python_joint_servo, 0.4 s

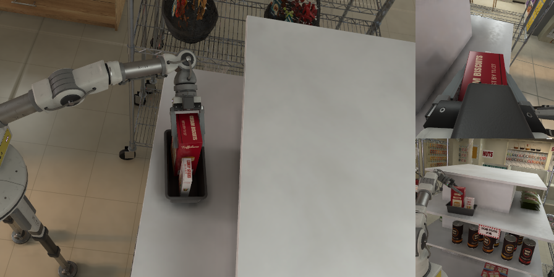R joints -24 63 4 30 -63 99 99, 683 81 1313, 20 -85 -50, -97 -23 0, 69. Torso joints 474. Camera 637 -594 2410, 8 54 -84, 99 8 14
arm.servo_j([-0.418, 1.106, 0.068, 0.525, -1.091, 1.734, 1.734])
arm.gripper.move(0.069)
torso.move(0.474)

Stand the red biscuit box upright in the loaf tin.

arm.servo_j([-0.417, 1.120, 0.066, 0.518, -1.087, 1.737, 1.744])
arm.gripper.move(0.058)
